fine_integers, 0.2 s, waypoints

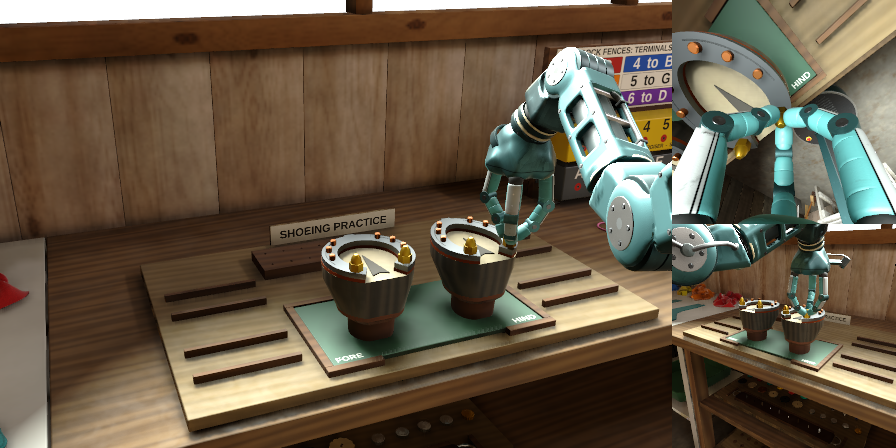R 644 -89 1033, 0 0 -100, -92 -38 0, 7, tips 0 -14 151, 8 4 149, -11 6 150. Base. Camera -152 411 1417, 89 -26 -38, -28 -96 0
64406,-8943,103275,-26126,17418,-22,666,0,-1363,15058,754,435,14864,-1087,628,15023,0,0,0

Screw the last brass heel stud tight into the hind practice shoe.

64585,-8637,103068,-25187,18754,-19,238,0,-1463,15058,754,435,14764,-1387,828,15223,18,0,1
